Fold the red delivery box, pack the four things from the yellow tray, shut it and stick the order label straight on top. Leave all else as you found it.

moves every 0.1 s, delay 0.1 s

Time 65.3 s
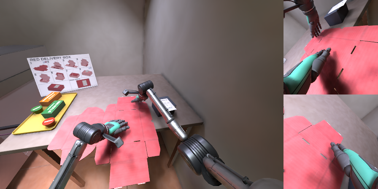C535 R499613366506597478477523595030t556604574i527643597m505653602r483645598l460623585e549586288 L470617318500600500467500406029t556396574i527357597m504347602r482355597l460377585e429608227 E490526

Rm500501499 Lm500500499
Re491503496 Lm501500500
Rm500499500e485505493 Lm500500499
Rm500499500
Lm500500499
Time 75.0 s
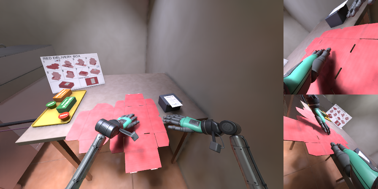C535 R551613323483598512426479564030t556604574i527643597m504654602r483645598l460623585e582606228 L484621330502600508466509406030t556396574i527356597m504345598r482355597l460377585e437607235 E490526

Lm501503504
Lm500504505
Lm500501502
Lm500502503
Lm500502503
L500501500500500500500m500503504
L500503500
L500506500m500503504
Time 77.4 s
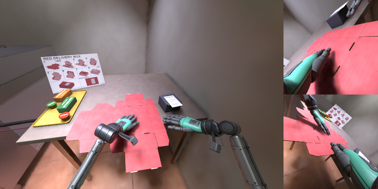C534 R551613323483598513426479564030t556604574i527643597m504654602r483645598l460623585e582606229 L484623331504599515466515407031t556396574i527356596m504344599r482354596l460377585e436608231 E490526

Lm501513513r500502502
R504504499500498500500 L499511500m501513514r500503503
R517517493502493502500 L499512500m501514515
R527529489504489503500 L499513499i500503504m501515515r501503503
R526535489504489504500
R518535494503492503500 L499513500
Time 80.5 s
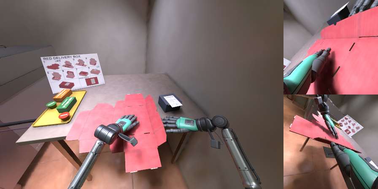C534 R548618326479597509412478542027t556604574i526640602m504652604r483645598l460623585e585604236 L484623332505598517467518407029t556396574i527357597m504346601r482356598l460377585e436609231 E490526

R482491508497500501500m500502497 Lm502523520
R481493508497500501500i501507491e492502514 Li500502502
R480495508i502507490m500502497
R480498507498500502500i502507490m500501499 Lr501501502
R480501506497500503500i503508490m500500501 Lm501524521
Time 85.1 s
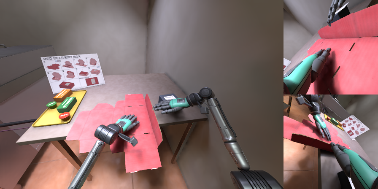C534 R544601351490599502404490527030t556604574i527644596m505654601r483645598l460623585e585589276 L484623332505598517467518407029t556396574i527357597m505346601r482355598l460377585e436609231 E490526

R474482526500494496500
R459490511i500499500
R451501500i500499500 Li500503503
R452508496i500503496e477510501 Li500504504
R464523496500500500500 Li500503502
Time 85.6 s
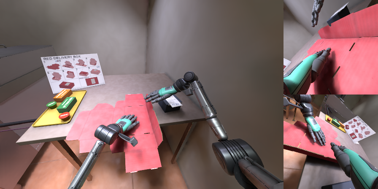C534 R527595359495600501402495521028t556604574i527639603m505654601r483645598l460623585e574585285 L484623332505598517466518408029t556396574i526357598m504346602r482355598l460377585e436609231 E490526

R479537498 Li500500499
R492544500
R499542501i500499500 Lm501528522
R501533502i500503496 Li500501501
R502523502 Li501500500
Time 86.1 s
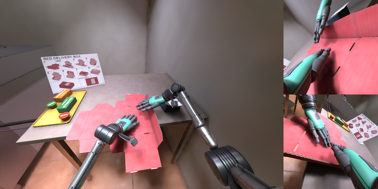C534 R520613357495600501402495521028t556604574i526639602m505654601r483645598l460623585e572591280 L484623332505598517466518408029t556396574i526357597m504346601r482355598l460377585e436609231 E490526

R502517502
R503516501t499501500
R502512502i500499500
R501506502i500503496 Li500500501
Lm501528522
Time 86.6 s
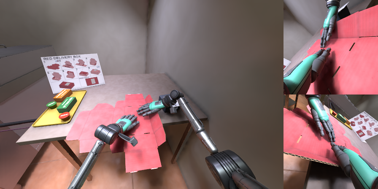C534 R521620358495600501402495521028t555604574i526640602m505654601r483645598l460623585e572592279 L484623332505598517466518407029t556396574i527357596m504346601r482355597l460377585e436609231 E490526

Rt501500500
Ri501503495 Li499500500
R500504501t501499500i500499500 Lr501500500
R500506501i501502497
R500509501t499500500i500503496 Li500500499
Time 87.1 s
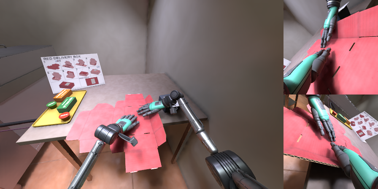C534 R521621358494600501402494521029t556604574i526640601m505654601r483645598l460623585e572592279 L484623332505598517466518408030t556396574i526356596m504346601r482355597l460377585e436609231 E490526

R500510501i501503495m499499501 Li500501500m502527522
R500510501t501500500m499498502 Lr499500500
R499510501i501502497m499497504
R499510501t499500500i501501497 Li500501501
Ri500501497m499496505
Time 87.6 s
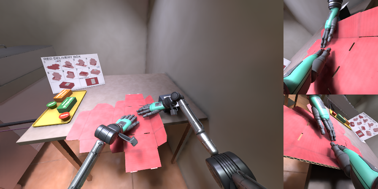C534 R521622358492600502402492520031t556604574i527643597m505656599r483645597l460623585e572593278 L484623332505598517467518407030t556396574i526357596m504346601r482355597l460377585e436609231 E490526

Ri500501497 Li501501502m502528523r500501501
Rt499501500i500501497m499494507
R499508501i501501496
R499509501m499494507 Li500500501
R499511501t500500501m499493508 Lm502529523
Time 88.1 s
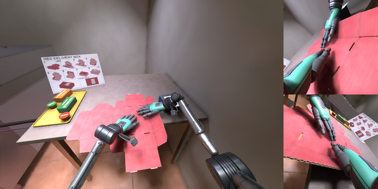C534 R521623358491600503403491520031t555605574i527644595m505656598r483646597l460623585e572593278 L484623332505598517467518407030t556396574i527356597m504345601r482355597l460377585e436609231 E490526

R499512501t501499501i500500499
R499513501t499500500i499499503m499491510r499498502 Lr500501501
Rt497501500i499498504
Rt501500500i500499502r499497503 Lm502530523
Ri500499502m499490512r499497503
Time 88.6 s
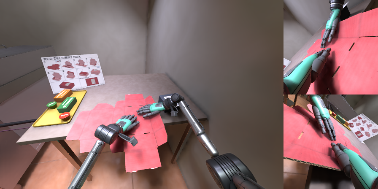C534 R520623358490599504403489520031t554604575i527645595m505657598r482646596l460623585e572594278 L484623332505598517467517407030t556396574i527356597m504346601r482355597l460377585e436609232 E490526

Ri500499502m499489512r499497503
Rm498488513r500497504
R499512501t501500500i499498503 L499513499i501500500
R499514501i499497503m498487514r500497504 L499509499e496497512
R500515501i500498503m498486514 L498506499e492495514
Rt502500499m498485515 L496503498i500499498e490495513
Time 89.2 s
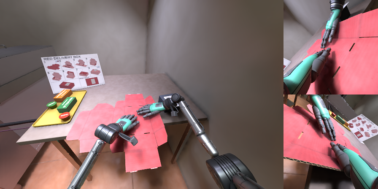C534 R520623358489599504403488520032t557603575i527645596m505656598r483645597l460623585e572594277 L484623332505599516467517407029t556396574i527356597m504347602r482356598l460377585e435608232 E490526

Rt500500499i499497503r499496504 L489499497e484493511
Ri499498503m498484515 L478495496e479493507
R500515500m498484516 L465491494i499499498r500499500
Rt494502500i499497503 L455489491i500499498m498520513
Rt497501501i499498502 L452492484497499500500i500498497m498512508
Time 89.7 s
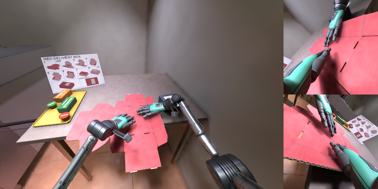C534 R520624358488599505403487519032t557603574i527645596m505656599r483645597l460623585e572594277 L474617329503599512466512407020t556396574i527358599m509364617r482355597l460377585e423605233 E490526

Rt496501501m498484516 L453496478500498500500i500498497m497504503
R500515499i499496504m498483517 L455501471502498499500m497497499
Rt502499500r499496504 L456504468503498499500m497491495
Rm497482518 L457506466503498499500m498481486
Ri499496504m497481518 L458507466503498499500m499482485
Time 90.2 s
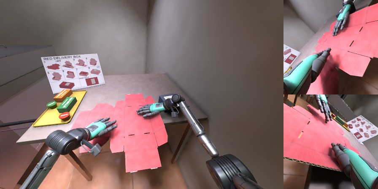C534 R520624358487599505403487519030t554604575i527644596m505655599r482644597l460623585e572594277 L451616315505599516469517407019t556396574i526359600m505365618r482355598l460377585e408601209 E490526

Rt502499500i499496504r499496505 L458507465504498499500m500487487
R501516500i499496505m498480518 L458507466504498499500m500494493e489473439
Rt502499500i499495505r499497504 L458507466504498499500m500496496e495471442
Rt503499499i499496505m498480518 L458507466503498499500e500468446
Ri499497504m498480518r499498503 L459508467503499499500e504467451
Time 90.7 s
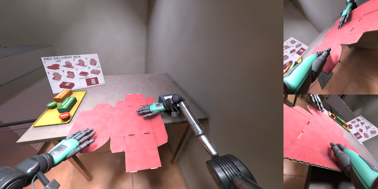C534 R520623358487599505403486519031t557603574i527643597m504654601r482644599l460623585e572594277 L430619297507597524473525407028t556396574i526359600m504347602r482355598l460377585e403587179 E490526

Ri499496504r499498502 L460509468503499499500e507467457
Rt500501500i499497503m497479518r499496504 L466515473503498499500e507473467
Rt498501500 L474519481502498499500e506482479
Rm498479519r499498502 L484526490
Rt497501501i500497503r500499501 L493531497
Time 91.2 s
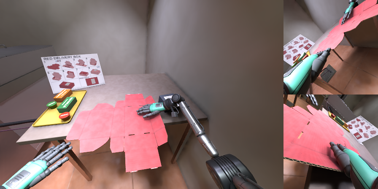C534 R520623359487599505403486519030t558603574i526643597m504654601r482644599l460623585e572594277 L413625283508595530475531408028t556396574i526359600m504346602r482355598l460377585e406575164 E490526

Rt498501501m498479519 L501533501
Rt497501501m498478519r500499501 L505530503500500500500
Rt497501500i500497504 L511524506
L517517508
Rm498477520 L523510511
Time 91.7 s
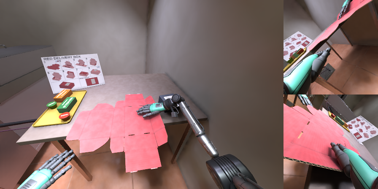C534 R520624359487599505403486519029t554604575i527643597m505654601r482644598l460623585e572594277 L415639283508595530475531408028t556396574i526359600m504346602r482355598l460377585e408580167 E490526

Rr500499501 L528505512
Rt501500500m497477520 L531502513
Ri499497503r500499500 L532501514
Rm497476520 L523501511
Rt501500500 L511500506
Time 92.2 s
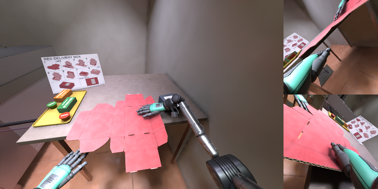C534 R520624359487599505403486519029t555604574i527643597m505654601r482644598l460623585e572594277 L428641288508595530475531408028t556396574i526359600m504346602r482355598l460377585e416589170 E490526

Rr500500501
Rt499500500m497475521r499500500
Ri500498503r500500501
Rt501500500
Ri500498502r500499501 L499502502
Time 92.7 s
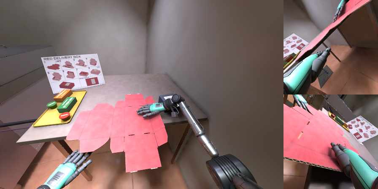C534 R520624359487599505403486519029t554604574i527643597m504654601r482644598l460623585e572594277 L431641289508595530475531408028t556396574i526359600m504346602r482355598l460377585e418590170 E490526

Rr500499501 L499503503
Ri500499500m497474521
Ri499498502
hold
Rt499500500
L500498502
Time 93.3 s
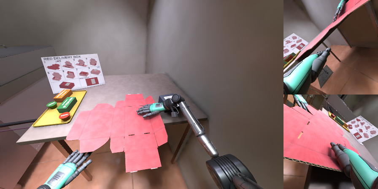C534 R520623359487599505403486519030t556604574i527643597m504654601r482644598l460623585e572594277 L431642289508595530475531408028t556396574i526359600m504346602r482355598l460377585e418590171 E490526

Rm497473521r501500500 L500484504
Ri500498502 L501470505499501500500e500501501
Rt499500500m497473522 L500463507499503500500e492500504
L499462508499506500500m500501501e482497509
Rr499500500 L499462510500508500500
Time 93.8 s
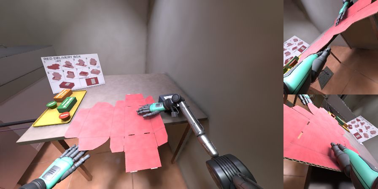C534 R520623358487599505403486519030t554604574i527643597m504654601r483645598l460623585e572594277 L431627291509595529472531409028t556396574i526359600m504347603r482355598l460377585e415590172 E490526

Rt500500501 L500463511500509500500
Rt501500501 L502464512500509500500m501499498
Rt500500501 L505464513499510500500
Rt501500500 L510467516499510500500
Rt501500500 L515471519498510500500m500498497
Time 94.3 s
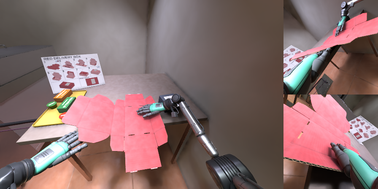C534 R520623359487599505403486519030t555604575i527643597m504654601r482645597l460623585e572594277 L433609296513595527457530415027t556396574i526359601m505348603r482355598l460377585e401587183 E490526

Rt502500499 L521476522497510501500i501497497
Rt502500499 L524480524497510502500
L526485525496510502500t498499500i501496495e483499551
L527491525496508502500t495499500m500500501e492503551
Rr501500500 L530497525496506502500t494498501i502497496e501507549
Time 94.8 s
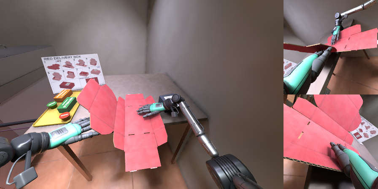C534 R520623359487599505403486520030t558603574i526643597m502654601r482645597l460623585e572594277 L445599306514597520441525423031t563398573i525358599m505346601r482355598l460377585e391586207 E490526

Rt499500500i501498503m500473522 L531503525496505502500t492497501i502497496e508510546
L530508524496504502500t492497502i502497495
Rt498501501 L528511521495503502500t492497501i502497495
Ri502499502m503473522 L523511517496501501500t498499500
Ri502499501m503473522 L518510515497500500500t501500500i503497496
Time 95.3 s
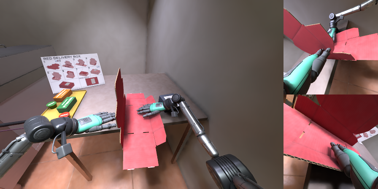C534 R520623359487599505403486520030t556604574i526644597m500654601r483645597l460623585e572594276 L459601315512598513435518426030t554396575i526355594m505346602r482355598l460377585e396591226 E490526

Ri502498502m504473522 L513511512497500499500t499500500i502499499
L510511511497500499500t499500500i502500500
Ri501499501m505473522 L509511510496499499500t501500500i501501502
Rm505473522 L508511510496499499500
Rm506473522 L508511510496499499500i501502503
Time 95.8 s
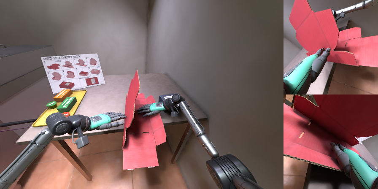C534 R520623359487599505403486521030t555604575i527644597m502654601r483645597l460623585e572594277 L465606320515599507437515424031t556396574i528354593m505346602r482355598l460377585e401593232 E490526

Ri501498502 L508511510496499498500i501501501
Rm506473522 L508511511496498498500i501501502
Ri500498502m506473522 L508511511496498497500
Rm507473522 L508510510496498497500i500502503
L508510509496498496500i500501501
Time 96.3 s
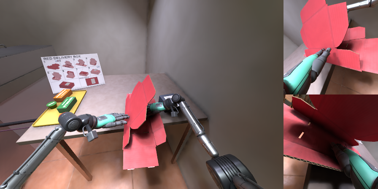C534 R520623359487599505403486521030t555604575i528643597m503654601r483645597l460623585e572594277 L469611324520598502440514422031t556396574i529354594m505346602r482355598l460377585e406595235 E490526

L509510509495498496500i498502502
Rm507473522 L510511508495498496500
Ri499499502 L510511508496498497500i498504504
Rm507473522 L509511507496498498500
L507509504i499503503m499501501
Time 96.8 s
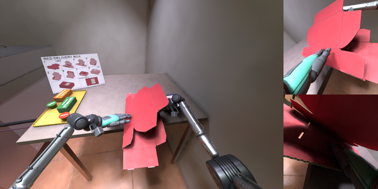C534 R520623359487599505403486522030t555604575i527644597m503654601r483645597l460623585e572594277 L473614327528596498444515419030t556396574i527357597m505346601r482355598l460377585e410597238 E490526

Ri499496504m508473522 Li499503503
Ri499495504 Li499503504m500502502
Rt501500500i499496503
Ri499499500 L502507503
Ri499499501m509473522 L504509503i500501502
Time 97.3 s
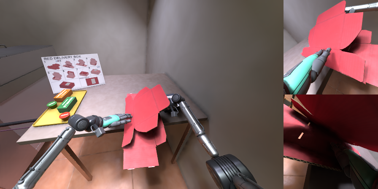C534 R520623359487599505403486522029t556604574i527642597m503654601r483645597l460623585e572594277 L474614327529596499445516418029t556396574i526357598m504346601r482355598l460377585e410598237 E490526

Rt499500500i499500501 L505511503
Rt500499499i499500501m509473522 L506512502i500501501m500502502
Rt500500499i499499502 L506512503i500500499m501502503
Rt500500499i500499501 L506512503
Rt504498500 L506512503i500502501
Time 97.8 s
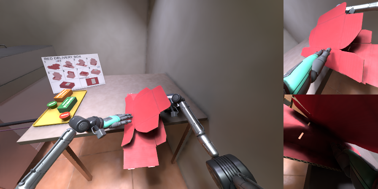C534 R520623359487599505403486522030t556604574i526643597m503654601r483645597l460623585e572594277 L475616328530595501445518418030t556396574i526357597m504345600r482355598l460377585e411598237 E490526

Rm510472522 L507512503i500502502
Rt504498500 L507513503i500503503m501504505
Rt497502501 L507513503493503504500
Rt494503501 L506513503
Rt492503500 L507513503i501503503m502504505
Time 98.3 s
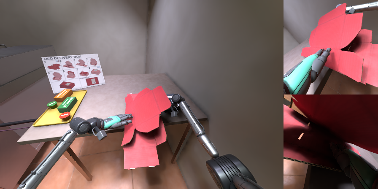C534 R521623360487599505404486523031t558603574i526643597m503654601r483645597l460623585e572594277 L476616328531595503446520418030t556396574i526357596m503345600r482355598l460377585e411599236 E490526

Rt497501500m511472522 L507514503
Li501502503
Li501503505
Li500504506m502505506
Li500503504
